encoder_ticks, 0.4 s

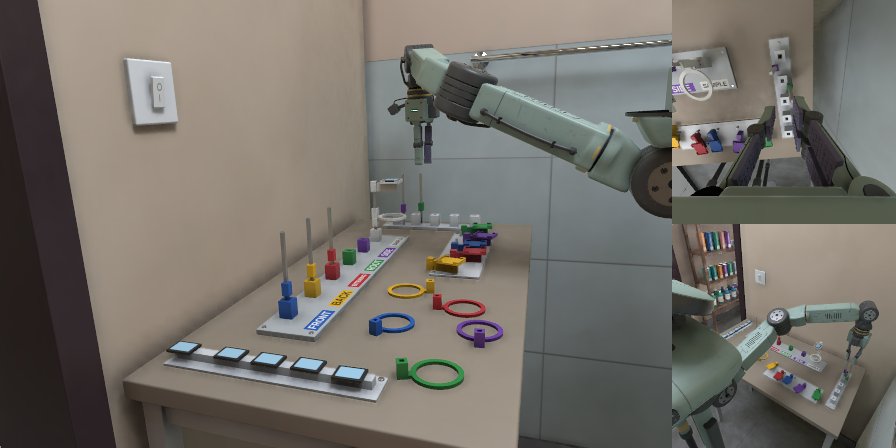R joints 0 115 88 63 68 103 -63, 723 -337 190, -1 0 -100, -5 -100 0, 22. Torso joints 609. Base. Camera 364 935 324, 42 -88 -22, -90 -42 -5
2046,3358,3047,2764,2820,3223,1334,22,609,0,0,2048

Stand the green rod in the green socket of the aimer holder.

2062,3350,3054,2759,2827,3212,1327,22,609,0,0,2048
